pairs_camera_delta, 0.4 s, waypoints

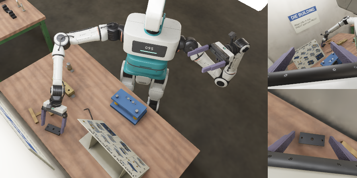R -499 236 1281, -26 88 41, -93 -34 13, 122. L 320 -139 1058, -93 34 -12, -33 -67 66, 128. Base. Camera 1283, 7 -54 -84

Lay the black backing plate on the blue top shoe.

R: position x=-2 y=+12 z=+20 rotation rx=-0.1 ry=+0.0 rz=+0.1 | L: position x=+0 y=+0 z=+0 | base forward=+0 left=+0 turn_left=+0.0
